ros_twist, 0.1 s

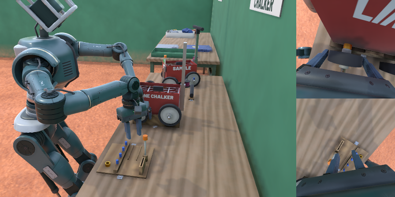R 426 -330 942, 6 -6 -100, -87 -50 -2, 38. L 470 90 810, 12 47 -87, 97 -25 0, 103. Base. Camera 419 -1205 1459, 7 92 -38, 100 -7 0

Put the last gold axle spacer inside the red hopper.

right_twist: {linear: {x: 0.000, y: 0.000, z: 0.000}, angular: {x: 0.00, y: 0.00, z: 0.00}}
right_gripper: {position: 0.038}
left_twist: {linear: {x: 0.000, y: 0.000, z: 0.000}, angular: {x: 0.00, y: 0.00, z: 0.00}}
left_gripper: {position: 0.103}
cmd_vel: {linear: {x: 0.000, y: 0.000}, angular: {z: 0.00}}
